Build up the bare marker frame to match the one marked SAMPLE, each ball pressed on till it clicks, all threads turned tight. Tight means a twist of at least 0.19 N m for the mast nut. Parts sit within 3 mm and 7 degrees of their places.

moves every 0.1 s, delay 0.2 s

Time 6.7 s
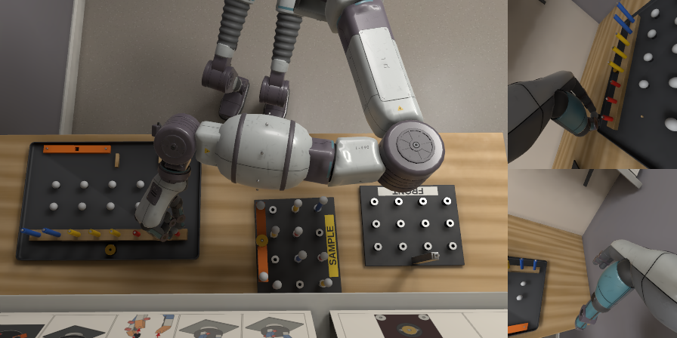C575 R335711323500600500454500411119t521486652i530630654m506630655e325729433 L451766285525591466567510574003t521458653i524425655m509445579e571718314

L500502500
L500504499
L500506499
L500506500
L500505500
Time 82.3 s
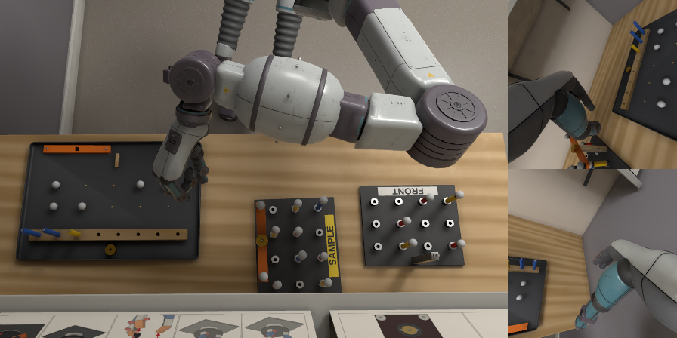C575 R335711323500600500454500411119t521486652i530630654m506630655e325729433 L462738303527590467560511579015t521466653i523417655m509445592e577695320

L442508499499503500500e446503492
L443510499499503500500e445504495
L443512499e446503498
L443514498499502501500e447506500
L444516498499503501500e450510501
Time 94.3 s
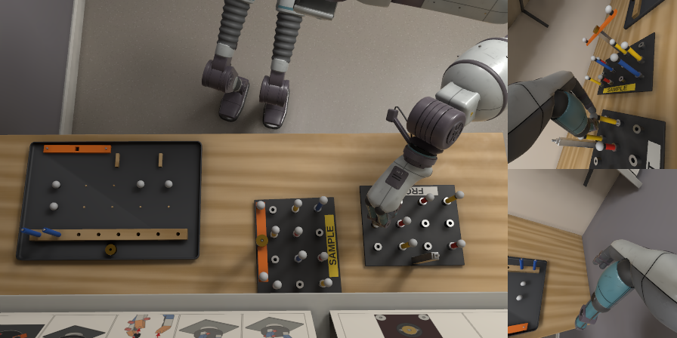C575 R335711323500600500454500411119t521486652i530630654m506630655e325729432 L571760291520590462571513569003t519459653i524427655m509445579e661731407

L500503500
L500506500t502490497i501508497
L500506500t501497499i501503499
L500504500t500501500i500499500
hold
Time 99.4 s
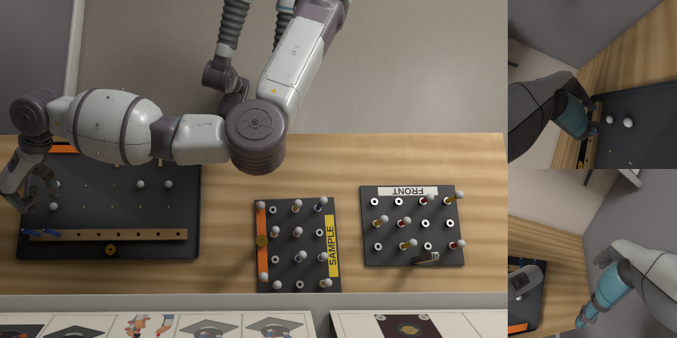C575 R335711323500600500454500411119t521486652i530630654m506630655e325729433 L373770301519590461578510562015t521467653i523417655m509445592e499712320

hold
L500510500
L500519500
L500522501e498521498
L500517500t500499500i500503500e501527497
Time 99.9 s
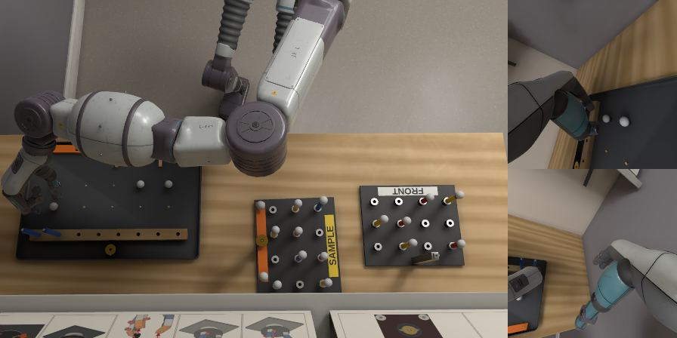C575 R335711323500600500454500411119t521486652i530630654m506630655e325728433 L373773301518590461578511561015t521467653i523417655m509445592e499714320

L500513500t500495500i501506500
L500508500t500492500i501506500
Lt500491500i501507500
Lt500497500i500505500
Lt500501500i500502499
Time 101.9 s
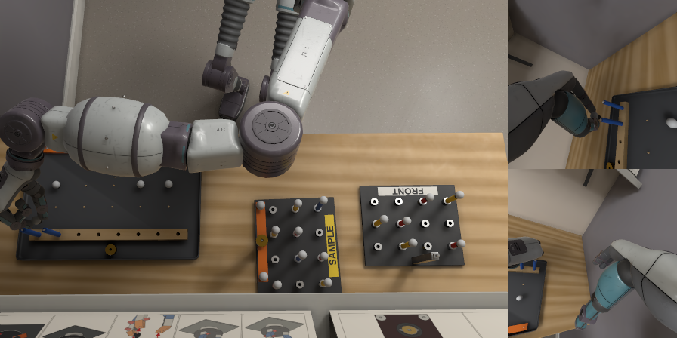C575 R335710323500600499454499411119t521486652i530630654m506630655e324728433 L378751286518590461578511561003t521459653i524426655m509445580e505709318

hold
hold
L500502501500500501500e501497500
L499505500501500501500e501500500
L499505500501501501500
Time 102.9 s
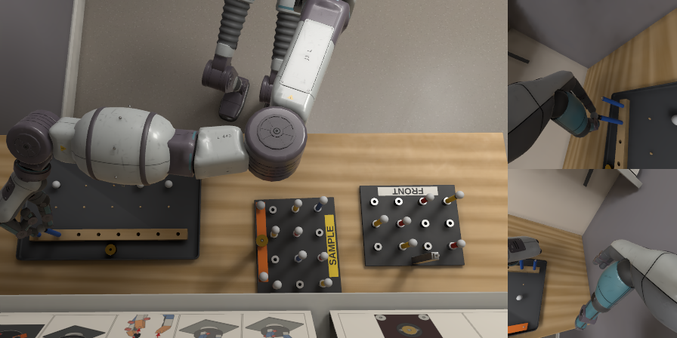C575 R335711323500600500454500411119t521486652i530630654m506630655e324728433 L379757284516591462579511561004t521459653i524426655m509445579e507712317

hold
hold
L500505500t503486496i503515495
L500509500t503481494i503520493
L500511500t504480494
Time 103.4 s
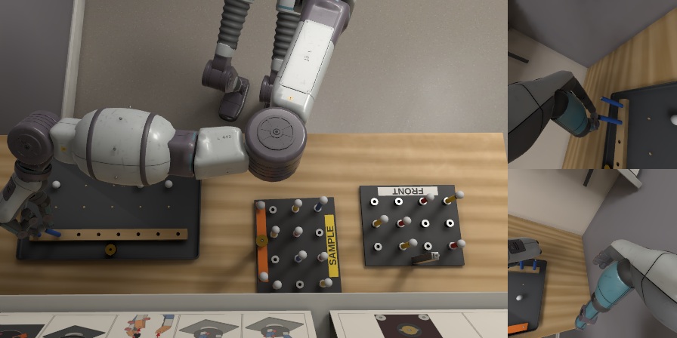C575 R335711323500600500454500411119t521486652i530630654m506630655e324728433 L378757284516591462579511561004t521459653i524426655m509445579e507713317

L500512499i503520493
hold
Lt504481494i504521492
L500506499
L500500499
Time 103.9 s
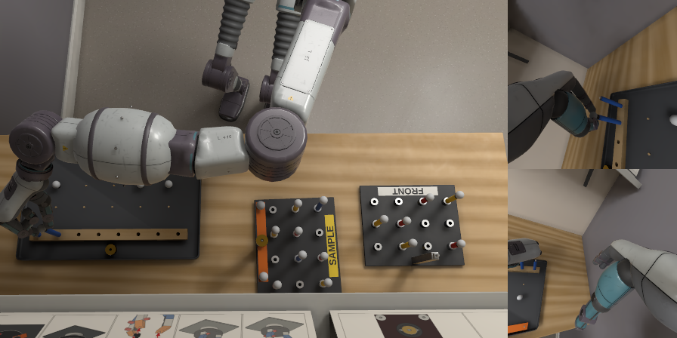C575 R335711323500600499454500411119t521486652i530630654m506630655e324728433 L378758284516591461579512561002t520458652i524426655m509445579e507714317

L500493499
L500486499
L500482500e498488502
L500485501
L500492500
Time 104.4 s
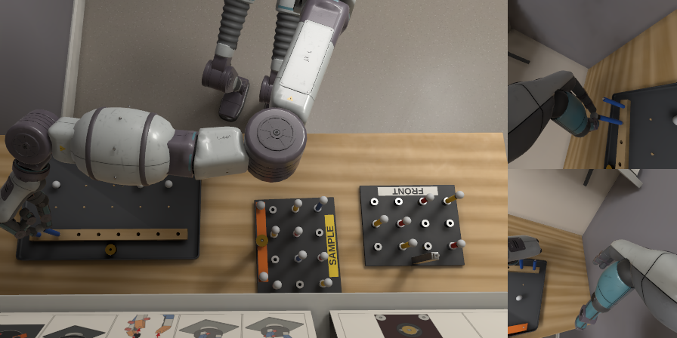C575 R335711323500600500454500411119t521486652i530630654m506630655e324728433 L378754284516591462579511561003t520458653i525426655m509445579e507713317

hold
hold
hold
hold
L502487501t505482495i502518494
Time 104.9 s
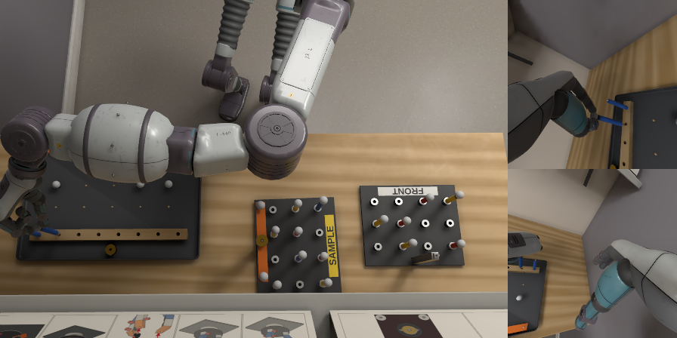C575 R335711323500600500454500411119t521486652i530630654m506630655e324728433 L378752284516591462579511561002t519458652i525427654m509445579e506710317

L506473500500499500500t505484495i502516495
L517461500t505485496i501514496e514479499
Re500498501 L528459501500499500500t505486496i501513496e525477497
L540461501500499500500e535478495
L547468502501498500500t505487496i502512496e541484494
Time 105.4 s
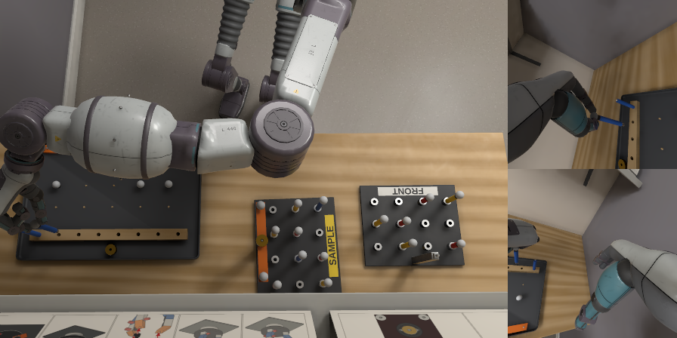C575 R334711323500600500454500411119t521486652i530630654m506630655e324728433 L383740284517591462578512561003t519459653i524427655m509445579e509705317

L551474501501497500500e544488494
L553478501i502511496e548490495
L555482501500497499500t503487496e550490497
L557484502500496499500e550491499
L558488502501496499500e550496500
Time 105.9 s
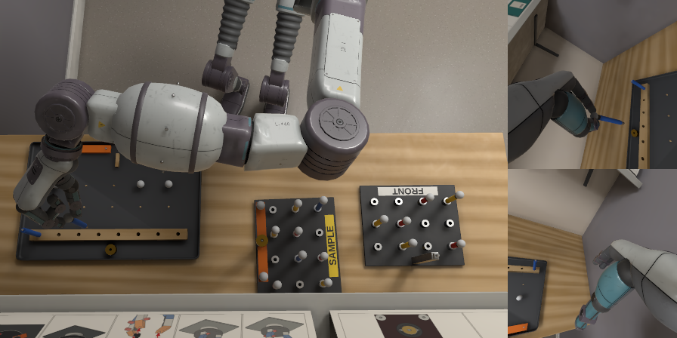C575 R335711323500600500454500411119t521486652i530630654m506630655e324728433 L408726285517591462576512564004t521459653i524426655m509445579e530697315

L558491501501496500500t503488497e550500501
L558492501501496500500e549498504
L558492501501496499500e550499506
L558494502501496499500e551501508
L558495502501496499500e550502510
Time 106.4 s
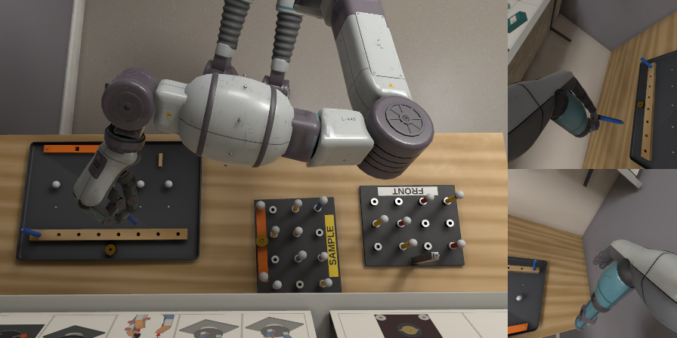C575 R335711323500600500454500411119t521486652i530630654m506630655e324728433 L437720286519591463572513568004t521459653i524426655m509445579e557695315

L558496501501495500500e549503512
L558497501501495500500e550505514
L559498501501495499500e549506516
L559499501501496499500e549507519
L558499501501495500500e549508521
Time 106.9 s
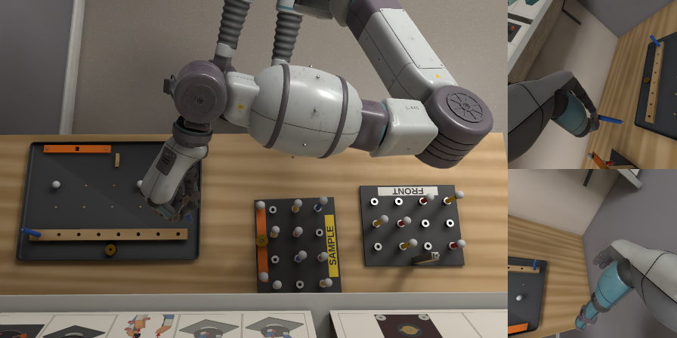C575 R335711323500600500454500411119t521486652i530630654m506630655e324728433 L467717287521591464567513573004t521459653i524426655m509445579e583697321

L558499502500495500500e550509524
L558499502500495500500e548510526
L558500502501496499500e546511528
L558501501501495499500e545512530
L558501501501495500500e544512533
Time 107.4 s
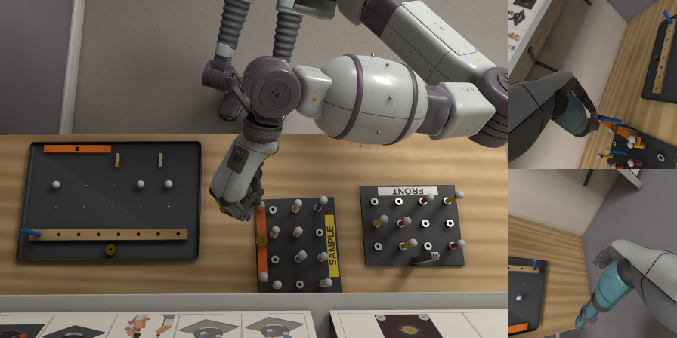C575 R335711323500600500454500411119t521486652i530630654m506630655e324728433 L497717288523591466561514578004t521459653i524426655m509445579e609702333

L558501501500495500500t502487496
L558502502500496500500
L558504502500496500500
L557504501500496500500
L557505501501496500500
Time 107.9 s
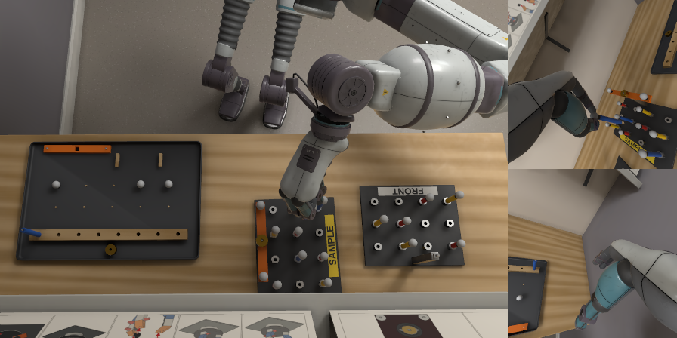C575 R335711323500600500454500411119t521486652i530630654m506630655e324728434 L527717289526591467555514582004t520459653i524426655m509445579e631709351

L557506502501496500500
L558507502500496500500
L558509502500496499500
L557510501500497499500
L556512501500497500500
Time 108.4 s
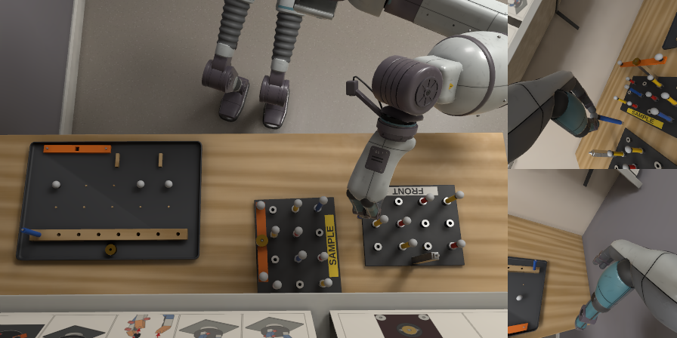C575 R335711323500600500454500411119t521486652i530630654m506630655e324728434 L557720290528591469549514586003t520459653i524426655m509445579e649718373

L555515501500497500500
L555519502500497500500e517516548
L552525502500497500500e514517547
Re500501499 L548530501e511517546
L539536501e509512542
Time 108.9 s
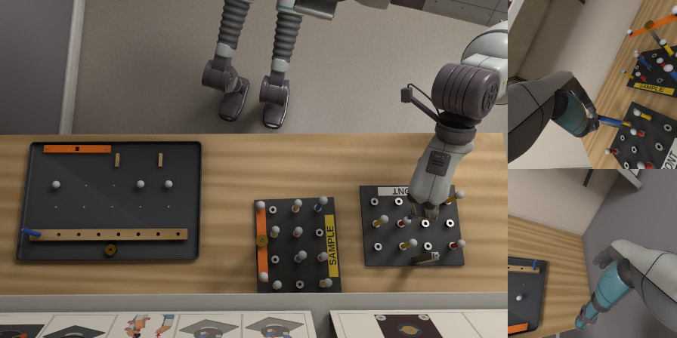C575 R335711323500600500454500411119t521486652i530630654m506630655e324728433 L586728291530591471544514589003t520459653i524426655m509445579e659725398

L530541501500499500500e506508536
L516537501e504504526
L506529501e503504516
L500516500
hold
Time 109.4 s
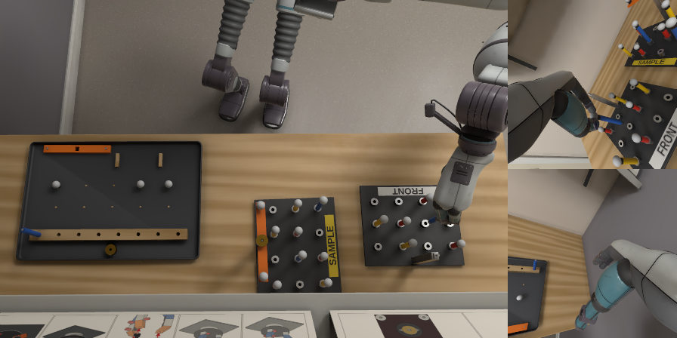C575 R335711323500600500454500411119t521486652i530630654m506630655e324728434 L601746292530591472543514589003t520459653i524426655m509445579e663731418

hold
hold
L500504499501500500500
L500508498503500499500
L500509499
L500507499
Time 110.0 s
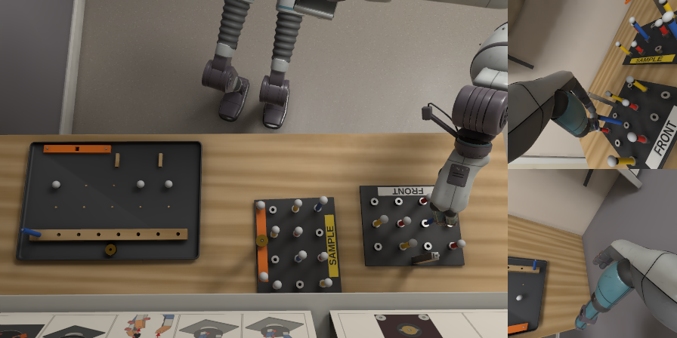C575 R335711323500600500454500411119t521486652i530630654m506630655e324728434 L601750292530591472543513589003t520459653i524426655m509445579e663732419

L500506500
L500505500
L500504500
hold
L500500500
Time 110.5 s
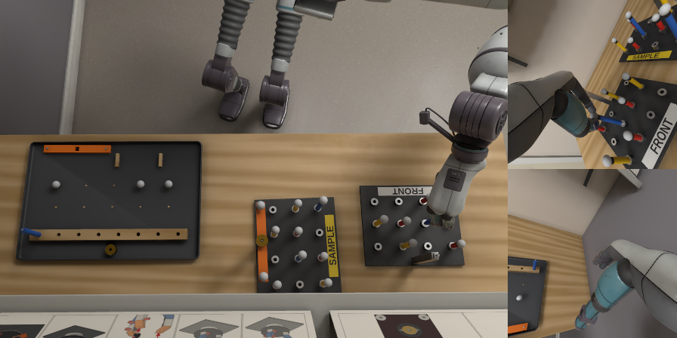C575 R335711323500600500454500411119t521486652i530630654m506630655e324728434 L601753292531591474543511590003t520459653i524426655m509445579e663731419

hold
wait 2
L500503500
L500506500t501491498i501508498
L500506500t500497499i500503499
L500504500t500501500i500499500
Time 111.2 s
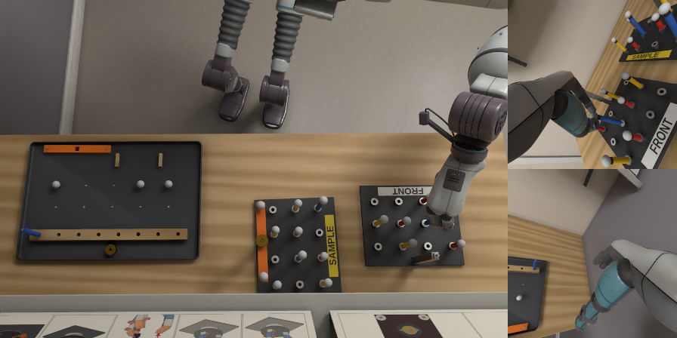C575 R335711323500600500454500411119t521486652i530630654m506630655e324728434 L601754292531591474543511590003t520459653i524426655m509445579e663731419

hold
hold
Lt501501500i500499500
L500499500t501503500i500497500
L499489500t501507500i499493500m500500502
L495477501t501505500m500503505
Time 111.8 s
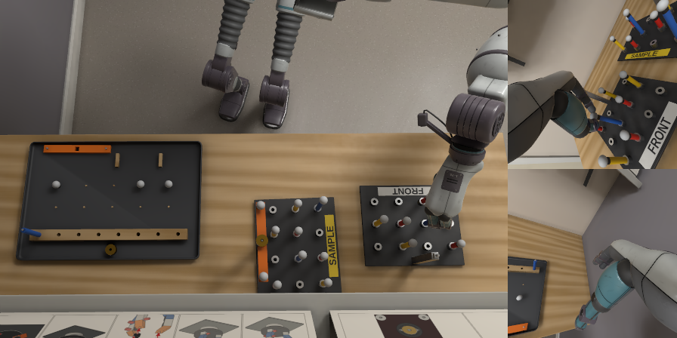C575 R335711323500600500454500411119t521486652i530630654m506630655e324728434 L601756292531591474543511590006t520461653i524424655m509445579e663731419

L480470502500501500500m500500507
L464471504m500500508e496496469
L452477505501502499500m500500504e493495461
L446483505501503499500m500500503
L444488506500504500500m500500503
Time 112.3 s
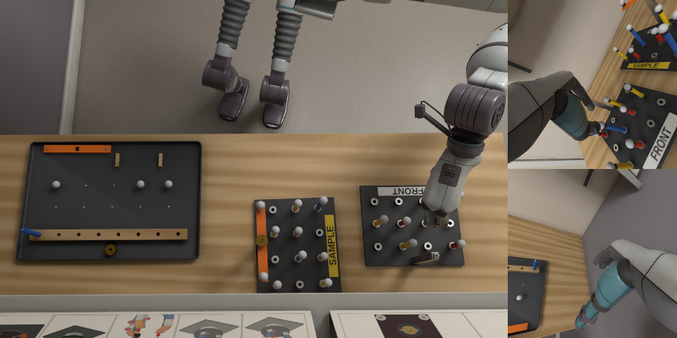C575 R335711323500600500454500411119t521486652i530630654m506630655e324728434 L594746293531591473544511589015t521467653i523417655m509446586e662730413

L443491506500504500500
L443494507500504500500m499500503
L443495506500504500500
L443496506500504500500e479487453
L443496506500504500500e476485453
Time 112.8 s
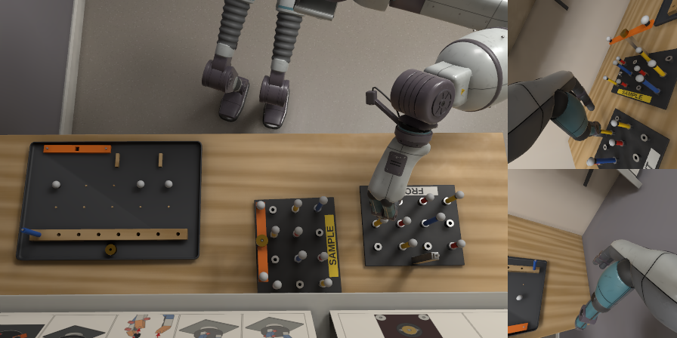C575 R335711323500600500454500411119t521486652i530630654m506630655e324728433 L565739295530591472549511586015t521467653i523417655m509446591e657725391

L443497507500505500500e472484452
L443498507500505500500e470487452
L443499506500506500500e466486453
L443499506500506500500e464487454
L443499506500505500500e461485455
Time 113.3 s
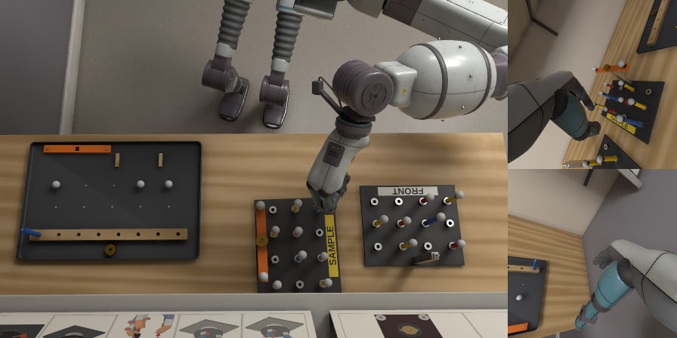C575 R335711323500600500454500411119t521486652i530630654m506630655e324728433 L536738299527591469556511582015t521467653i523417655m508446592e644718366

L443500507500505500500e459486457
L443500507500506500500e456486460
L444501507500506500500e454490462
L443499506499506500500e452489464
L443500506499506500500e451489467
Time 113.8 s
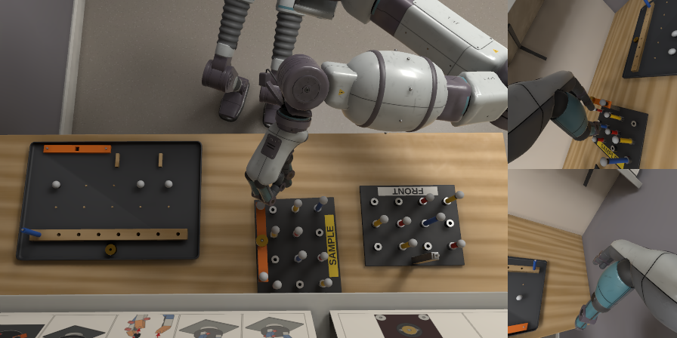C575 R335711323500600500454500411119t521486652i530630654m506630655e324728433 L506738302525591467564510577015t521467653i523417655m508446592e624711343

L443500506500506500500e450490470
L443501507500506500500e449491473
L443499506499506501500e449493476
L443499506499506501500e447494479
L444500507500506501500e448495482
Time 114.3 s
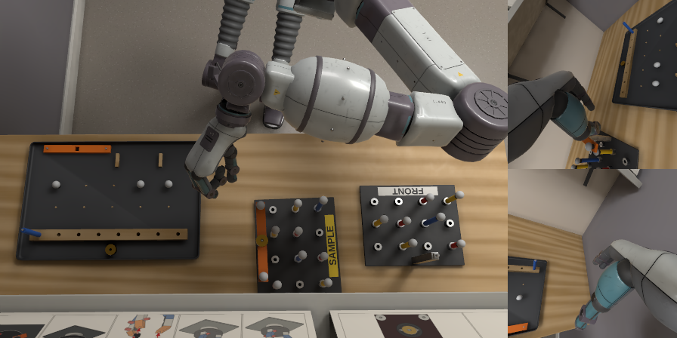C575 R335711323500600500454500411119t521486652i530630654m506630655e324728433 L477738305522591465571510570015t521467653i523417655m508446592e598705326

L444501507500506500500e447494485
L443499506499506501500e448493488
L443501506499506501500e448496490
L443500506499505501500e448497492
L444501507500505500500e449498494
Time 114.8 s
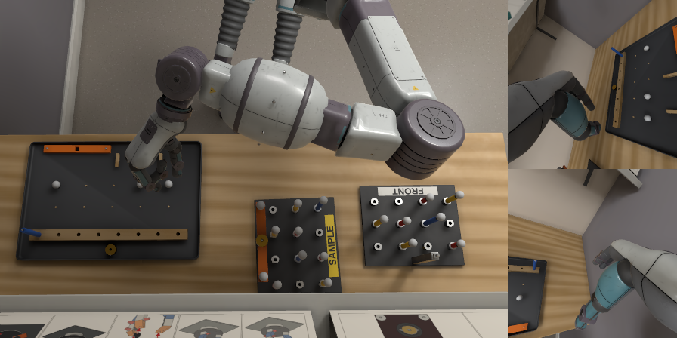C575 R335711323500600500454500411119t521486652i530630654m506630655e325728433 L447737308518591462578510562015t521467653i523417655m508446592e570701316

L443500506500505501500e447499497
L443500506499505501500e450499499
L443501506499505501500e450501501
L443501506499505501500e449500504
L444505506499504501500e451503505
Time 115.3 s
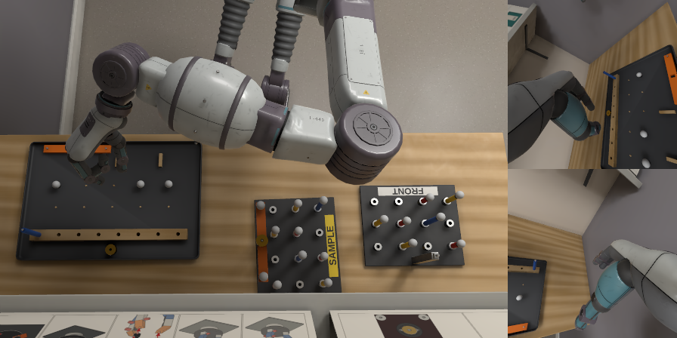C575 R335711323500600500454500411119t521486652i530630654m506630655e324728434 L418738311515591461583510555015t521467653i523417655m508446592e542700313

L445511506499504501500m500500501e451505507
L448519505499504501500e456509507
L452527504499503501500
L459536503500503501500
L468546503e471527504
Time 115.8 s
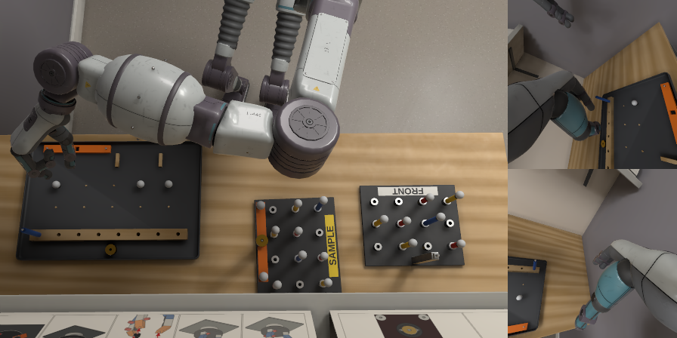C575 R335711323500600500454500411119t521486652i530630654m506630655e324728434 L389742314513590459586510549015t521467653i523417655m508446593e516701316

L479551502e484527501
L488550501499501501500e491528499
L496541499e497524498
L500532500e500518498
L501516500
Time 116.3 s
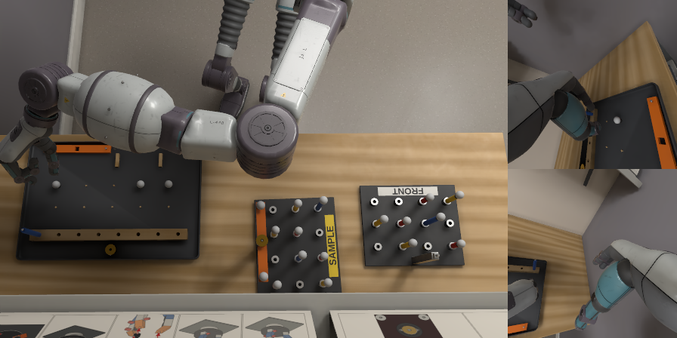C575 R335711323500600500454500411119t521486652i530630654m506630655e324728433 L373763315511591459588510547015t521467653i523417655m508446593e503713318

hold
L500500500
hold
L500501499
L500509499
L500517499
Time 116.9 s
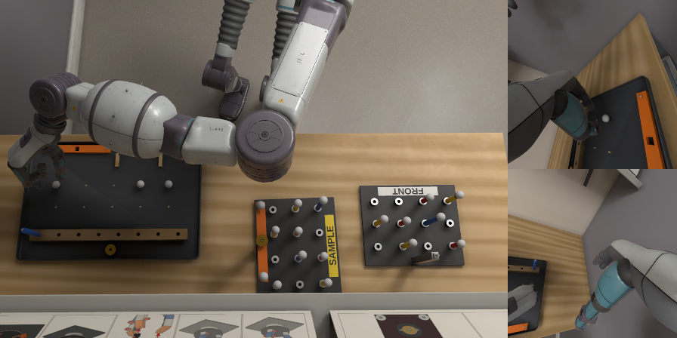C575 R335711323500600500454500411119t521486652i530630654m506630655e324728434 L373772315511590459588511547015t521467653i523417655m508446593e503718318

L499521499
L499518499i500502500
L500512500t500496500i500506500e499505500
L500507500t500492500e500501500
L500503501t500490501i500506500
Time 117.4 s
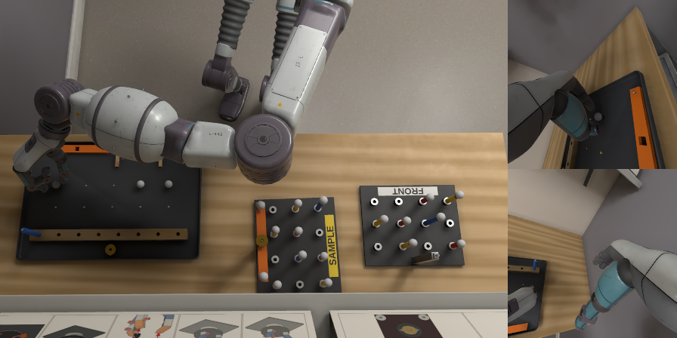C575 R335711323500600500454500411119t521486652i530630654m506630655e324728434 L373779315511590459588511547015t521467653i523417655m508446593e502723317

Lt501497500i501506500
Lt501497500
Lt501498499i501503499m500500499
Lt501493498i501506498m500500497
L500499500t501489497i501509497m500501496
